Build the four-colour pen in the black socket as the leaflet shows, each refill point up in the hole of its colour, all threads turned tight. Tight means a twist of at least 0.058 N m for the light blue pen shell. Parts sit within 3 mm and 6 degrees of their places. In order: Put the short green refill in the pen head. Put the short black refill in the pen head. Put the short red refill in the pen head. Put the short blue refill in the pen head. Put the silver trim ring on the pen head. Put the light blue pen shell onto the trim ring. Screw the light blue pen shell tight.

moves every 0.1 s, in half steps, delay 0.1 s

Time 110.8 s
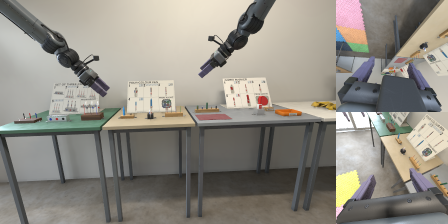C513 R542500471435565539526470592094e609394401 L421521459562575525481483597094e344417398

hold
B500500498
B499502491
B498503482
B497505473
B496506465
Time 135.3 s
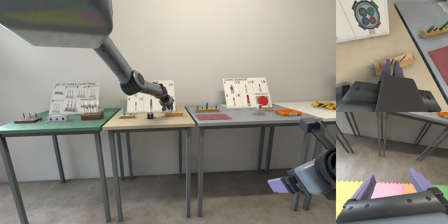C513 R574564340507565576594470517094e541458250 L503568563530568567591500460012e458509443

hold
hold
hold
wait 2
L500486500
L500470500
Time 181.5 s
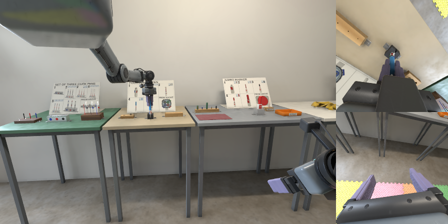C513 R574564340507565576594470517094e541458250 L464559553500600501412500452015e433498473

L499502498500606500500e488472527
L499502498497606499500
L499502498498606501500
L499502498500606500500e490470522
L499502498500606500500
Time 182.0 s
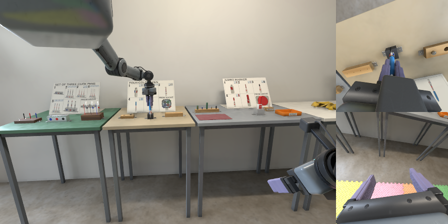C513 R574564341507565576594470517094e541458250 L464559552500600500414500551015e429489481

L500502500500600500500
L500502500500562500500
hold
L499502498500502500500
hold
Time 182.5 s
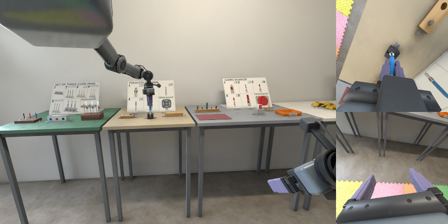C513 R574564341507565576594470517094e541458250 L464559552500600500456500590015e428484484

hold
hold
hold
L500502500500498500510
L500502500500498500508
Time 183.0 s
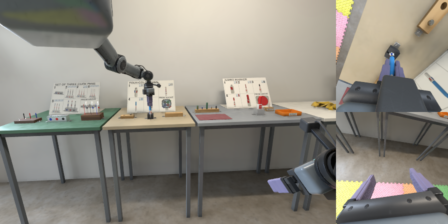C513 R574564341507565576594470517094e541458250 L464559552500600500456500590015e428484484

hold
hold
hold
L500500500
L500500500500492500500
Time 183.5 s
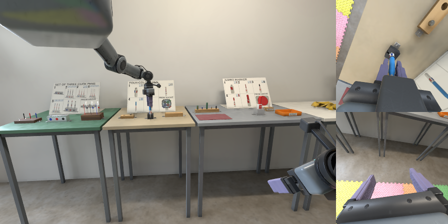C513 R574564340507565576594470517094e541458250 L464559552500600500456500590023e428484484

L500500500500454500500e505514491
L503500501500414500500
L502500499500396500500e509528481
L500498500500394500500
L500502500500394500500e510534473
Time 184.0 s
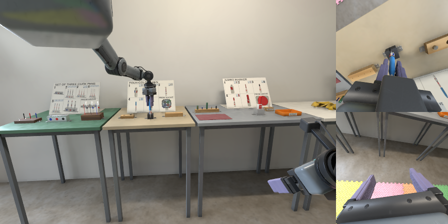C513 R574564340507565576594470517094e541458250 L464559552500600500415500553023e429488482

L500502500500394500500
L499500498500394500500
L500500500500394500500
L501500502501394502500
L500500500501394502500
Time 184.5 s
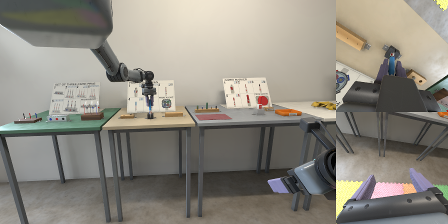C513 R574564340507565576594470517094e541458250 L464559552501600500411501454023e432497474

L500500500500394500500
L500500500500394500500
L500500500500396500500
L500502500500396500500
L500500500501394502500
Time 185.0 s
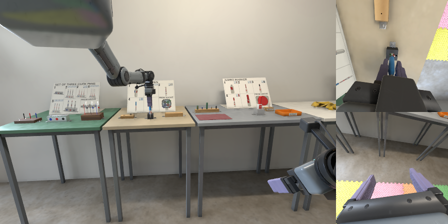C513 R574564340507565576594470517094e541458250 L464559552500600500503500400023e435502468

L500500500501394502500
L500500500500394500500
L500500500500394500500
L500500500500394500500
L500500500500394500500
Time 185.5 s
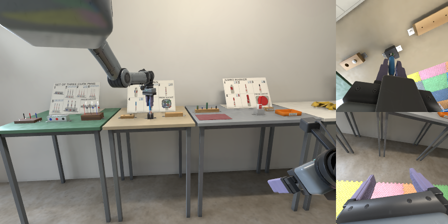C513 R574564340507565576594470517094e541458250 L464559552500600500588500452023e436504466

L500500500500394500500
L500500500500394500500
L500498500498394501500
L500500500498396501500e520478515
L501500502501396502500
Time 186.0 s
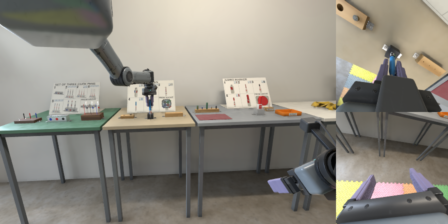C513 R574564340507565576594470517094e541458250 L464559552500600499586500550023e439502467

L501500502501394502500
L500500500500394500500
L500498500500402500500
L500500500500440500500
L500500500
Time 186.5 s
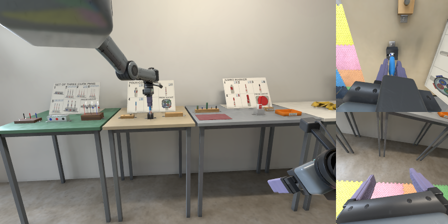C513 R574564340507565576594470517094e541458250 L464559552501600500509500600023e446495471

L499502498498498501500
L499500498498500501486
hold
hold
hold
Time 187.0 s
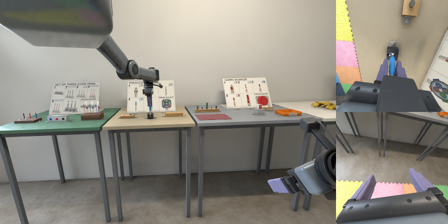C513 R574564340507565576594470517094e541458250 L464559552500600499505501600023e447494472

hold
hold
L500500500500508500500
L500500500500546500500
L500500500500586500504
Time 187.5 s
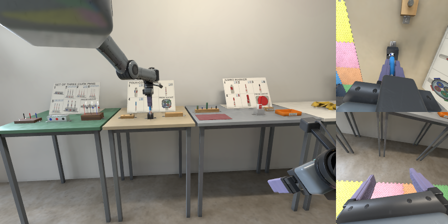C513 R574564340507565576594470517094e541458250 L464559552500600499513501599015e446494472

L500502500502604499500
L500502500502606499500
L500500500500606500500
L500500500500606500500
L498502501500606500500
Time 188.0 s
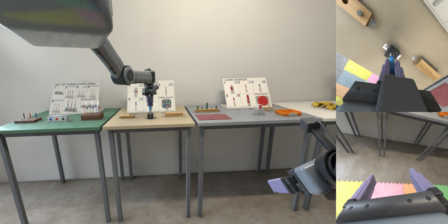C513 R574564340507565576594470517094e541458250 L464559552500600500585501552015e441501468

L498502501500606500500
L500500500500604500500
L500500500500606500500
L498502501500606500500
L498502501500606500500
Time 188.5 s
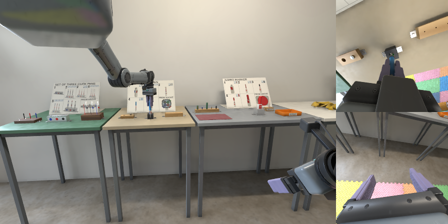C513 R574564340507565576594470517094e541458250 L464559552499600500583501444015e437504466

L498500501500604500500
L500502500500604500500
L500502500500606500500
L500502500500606500500
L500502500500606500500
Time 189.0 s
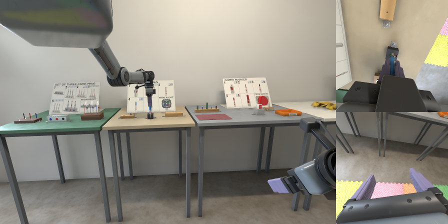C513 R574564340507565576594470517094e541458250 L464559552500600500496500400015e435503468

L500502500500606500500
L500502500500606500500
L498502501500606500500
L500502500500604500500
L500502500500606500500e488476523
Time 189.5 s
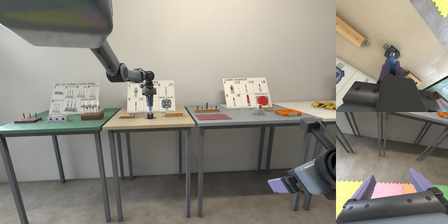C513 R574564340507565576594470517094e541458250 L464559552500600500417500444015e433498473

L499502498499606498500
L499502498499606498500
L500502500500606500500
L500502500500606500500
L499502498500604500500e495476518
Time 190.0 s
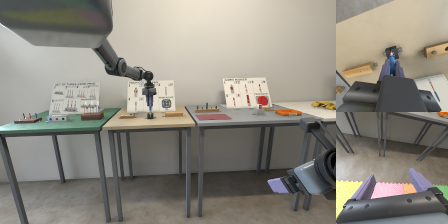C513 R574564341507565576594470517094e541458250 L464559553501600500414500551015e429489481

L499502498500598500500
L499502498500560500500
L499502498500520500500
hold
hold
